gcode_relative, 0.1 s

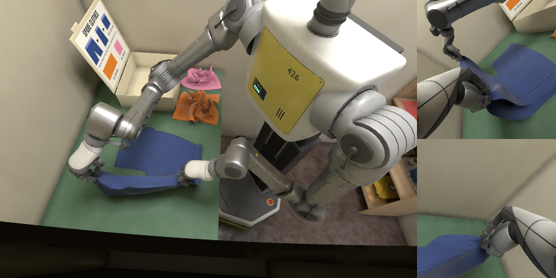R 699 -109 979, 15 1 -99, 92 36 14, 0, tips 17 42 133, 24 56 135, 3 50 134, -11 50 131. L 396 22 909, 18 0 -98, -79 59 -15, 0, tips 20 -56 130, 25 -71 135, 6 -68 134, -11 -65 131. Base. Camera 480 268 1654, -25 -43 -87, -89 45 3

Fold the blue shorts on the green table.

G4 P0
